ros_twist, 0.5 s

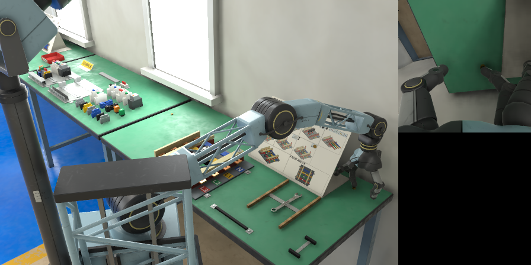R 355 -874 34, -8 -2 -100, 95 30 -8, 75, tips 0 -50 176, 30 124 157, 0 48 178, -30 124 157. Base. Camera -882 -93 1066, 86 -9 -49, -13 -99 -4

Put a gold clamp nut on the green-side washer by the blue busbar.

twist: {linear: {x: -0.039, y: 0.015, z: -0.001}, angular: {x: 0.00, y: 0.00, z: 0.00}}
gripper: {position: 0.075}
thumb: {thumb_x: 0.000, thumb_y: 0.000, thumb_z: 0.000}
index: {index_x: 0.000, index_y: 0.000, index_z: 0.000}
middle: {middle_x: 0.000, middle_y: 0.000, middle_z: 0.000}
ring: {ring_x: 0.000, ring_y: 0.000, ring_z: 0.000}
cmd_vel: {linear: {x: 0.000, y: 0.000}, angular: {z: 0.000}}
